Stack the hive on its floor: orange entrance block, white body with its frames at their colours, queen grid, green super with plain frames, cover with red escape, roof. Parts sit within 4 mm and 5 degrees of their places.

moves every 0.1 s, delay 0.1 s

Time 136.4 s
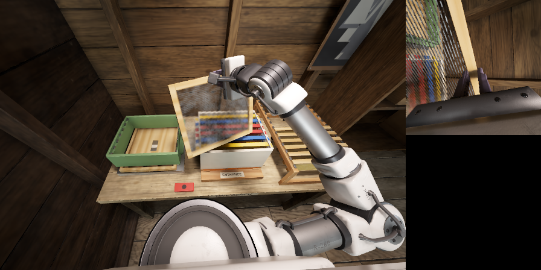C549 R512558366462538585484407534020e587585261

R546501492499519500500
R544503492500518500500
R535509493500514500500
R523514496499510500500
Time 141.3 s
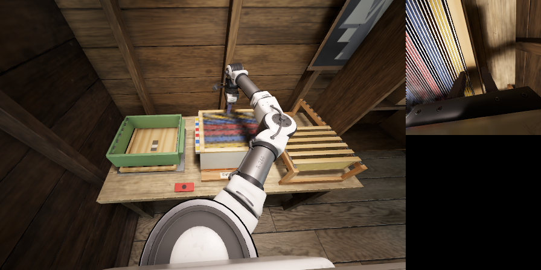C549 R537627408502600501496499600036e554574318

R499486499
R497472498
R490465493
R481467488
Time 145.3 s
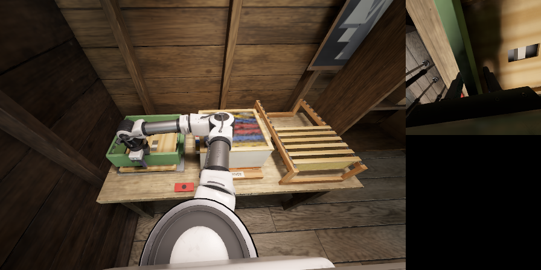C549 R427655339501600501496499600045e517587335

hold
R500500500500500500460
R500500500500500500460
R500500500500500500460
hold
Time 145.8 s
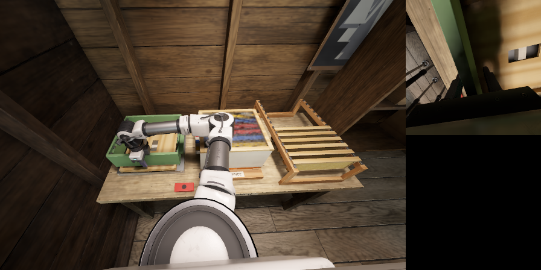C549 R427656339501600501496499600039e517588335

R500500500500500500468
hold
hold
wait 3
R500486500
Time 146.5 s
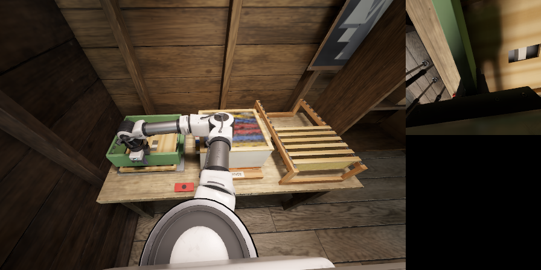C549 R427656339501600501495499600014e517588335

R501472500
R503455502
R506443502
R512439501
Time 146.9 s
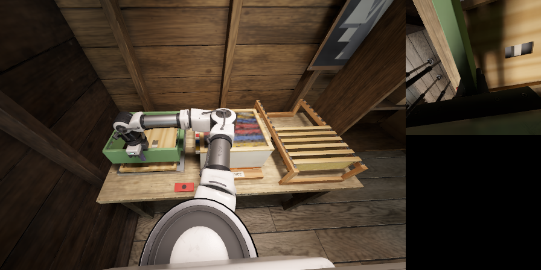C549 R428644339501600497496503600014e518584335

R518443501
R526449501
R534454501e533480489
R541461501
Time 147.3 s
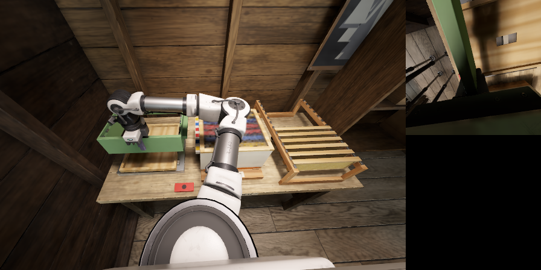C549 R437622338501600498496502600014e525572333

R547467501
R551475501504500500500e549479474
R554482501e551477468
R555489501e550485465
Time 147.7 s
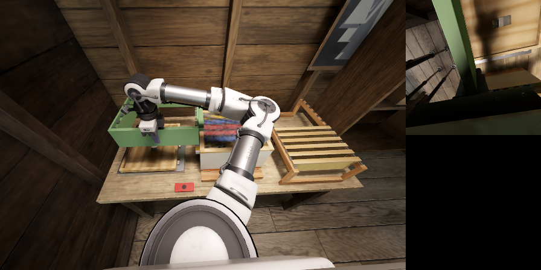C549 R456610338500600498495502600014e542566325

R556493501
R556495501
R556496501e543494456
R556496500e541489451
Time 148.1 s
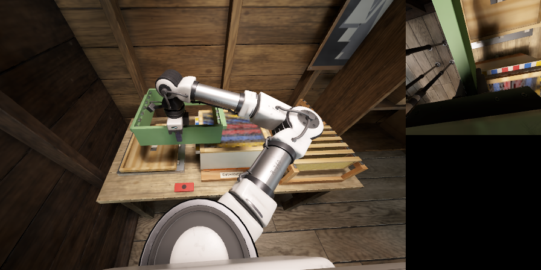C549 R479608338500600497495503600014e561564311

R557496500e537493450
R556496501e532501452
R556496501505501499500
R555496501e524497450
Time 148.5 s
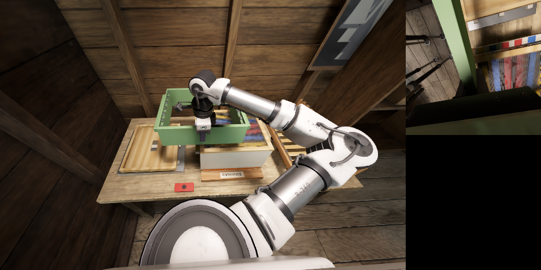C549 R502608338500600497495503600014e576563292

R556496500e520492449
R556496501e516496453
R554497501504501500500e514503456
R546503501
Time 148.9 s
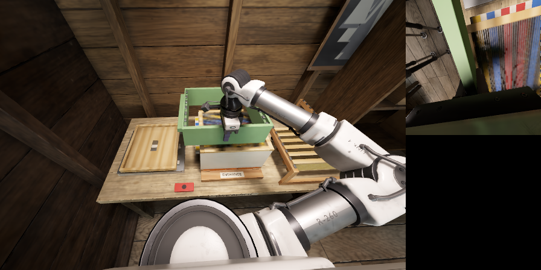C549 R526607338501600498495502600014e584562273

R535511501
R521518501
R510520501504500500500
R503513501
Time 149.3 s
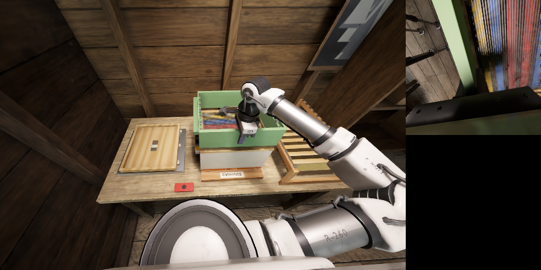C549 R539614337501600498496502600014e587566263

hold
hold
hold
R500497500505500500500
R500498500506500500500
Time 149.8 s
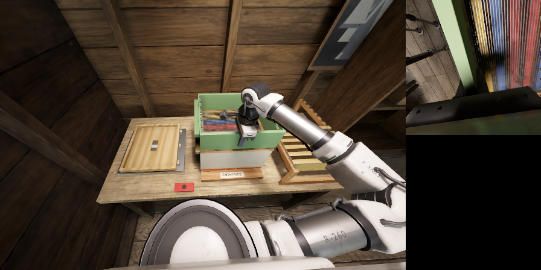C549 R539616337501600498495502600014e587568262

R500502501506500500500
R501506501506500500500
R501507501
R500505500
